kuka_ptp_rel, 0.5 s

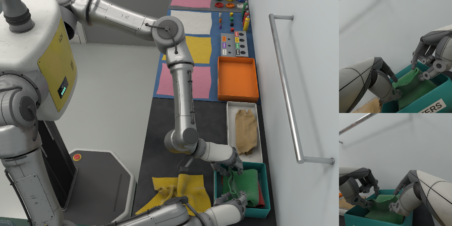R joints 15 39 -15 97 79 -23 8, 700 -256 87, 34 77 -54, 89 -8 45, 12, tips 15 30 134, 16 71 135, 7 46 80, -11 43 71. L joints 92 3 -102 70 -154 69 -65, 698 -179 89, 47 -6 -88, -88 3 -47, 12, tips 15 -31 134, 17 -71 135, 7 -47 80, -11 -43 71. Torso joints 705. Base. Camera 525 -720 1036, -5 64 -77, 100 7 0

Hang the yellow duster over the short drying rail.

R: PTP_REL {A1 -0.67, A2 0.21, A3 1.15, A4 3.87, A5 -9.88, A6 -2.74, A7 10.17}
R: GRIP(13.7)
L: PTP_REL {A1 2.14, A2 2.17, A3 1.33, A4 2.92, A5 3.18, A6 0.36, A7 -1.47}
L: GRIP(13.2)
